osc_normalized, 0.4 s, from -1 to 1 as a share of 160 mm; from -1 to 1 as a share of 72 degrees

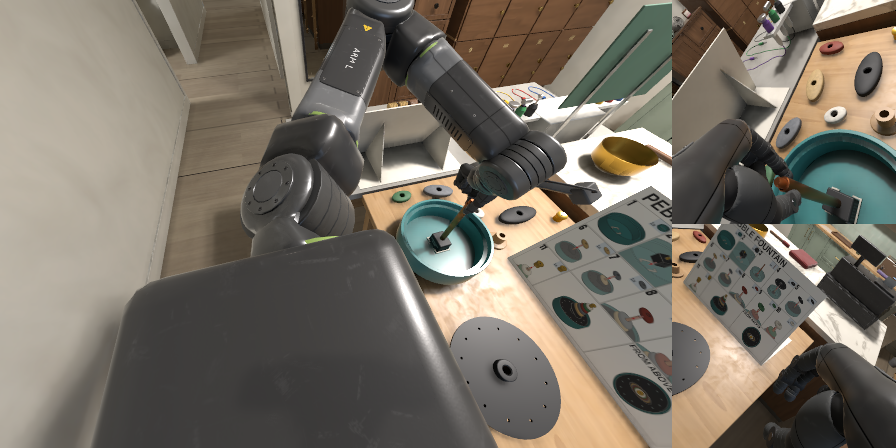R 350 -300 303, -4 14 -99, 94 33 0, 30, tips 15 24 124, 24 69 125, 6 70 125, -10 40 66, -22 40 60. L 389 299 198, 0 0 -100, -64 -77 0, 3, tips 16 -33 124, 16 -58 126, 7 -44 65, -9 -41 58, -21 -41 52. Base. Head 75 56. Camera 9 67 604, 14 54 -83, 96 -26 0

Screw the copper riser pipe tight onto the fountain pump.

[-0.001, 0.006, 0.002, 0.000, 0.000, 0.000, 0.37, 0.000, 0.000, 0.000, 0.000, 0.000, 0.000, 0.000, 0.000, 0.000, 0.000, 0.000, 0.000, 0.000, 0.000, 0.000, 0.003, 0.006, -0.001, -0.002, 0.004, -0.588, 0.99, 0.000, 0.000, 0.000, 0.000, 0.000, 0.000, 0.001, -0.007, -0.003, -0.006, -0.011, -0.004, 0.000, 0.000, 0.000, 0.000, 0.000, 0.000, 0.000, 0.000]
